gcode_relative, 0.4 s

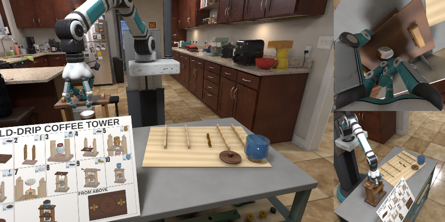R 624 -306 268, 0 0 -100, 100 -3 0, 89, tips 0 -71 147, -20 7 93, 25 35 147, -25 35 147, 10 3 128. Base. Camera 1380 -133 502, -91 19 -37, 21 98 -2

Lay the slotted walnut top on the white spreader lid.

G91 G1 X-0.2 Y0.3 Z-6.0 A0.0 B0.0 C0.0 S74.3
M100 (thumb) 0.0 -13.2 0.2
M100 (middle) 4.0 8.5 1.8
M100 (ring) -3.5 8.6 1.8
